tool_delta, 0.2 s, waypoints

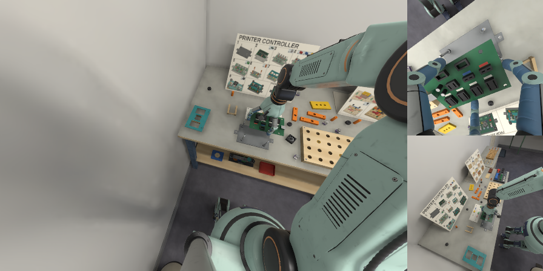R 282 550 358, -1 100 0, -25 0 97, 114, tips 0 -67 146, 54 31 147, -57 32 147. Base. Camera 669, 0 89 45, 100 0 0

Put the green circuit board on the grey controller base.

R514496511501499501485t500504500i497498500m505496501 B500500500
